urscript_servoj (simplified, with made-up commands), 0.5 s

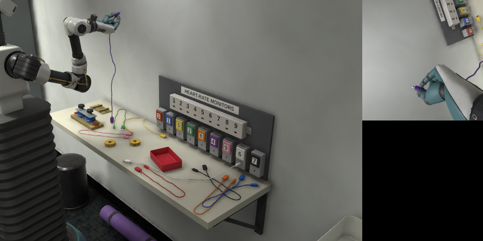R joints 58 -8 133 -14 -102 143, 490 -242 1512, 85 20 48, 52 -48 -71, 0, tips 15 38 124, 16 58 125, 7 45 63, -10 43 56, -22 41 51. Torso joints 445. Base. Camera -863 -1744 1829, 71 57 -41, 63 -78 1
servoj([1.0185, -0.1359, 2.3174, -0.2512, -1.7846, 2.4925])
rq_move(255)
set_thumb([0.015, 0.038, 0.124])
set_index([0.016, 0.058, 0.125])
set_middle([0.007, 0.045, 0.063])
set_ring([-0.010, 0.043, 0.056])
set_little([-0.022, 0.041, 0.051])
set_torso([0.445])
set_base([0.000, 0.000, 0.0000])

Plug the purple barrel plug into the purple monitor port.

servoj([1.0181, -0.1334, 2.3175, -0.2484, -1.7850, 2.4947])
set_thumb([0.020, 0.067, 0.110])
set_index([0.022, 0.029, 0.110])
set_middle([0.007, 0.044, 0.063])
set_ring([-0.010, 0.043, 0.055])
set_little([-0.021, 0.041, 0.051])
set_base([-0.015, -0.068, 0.0296])
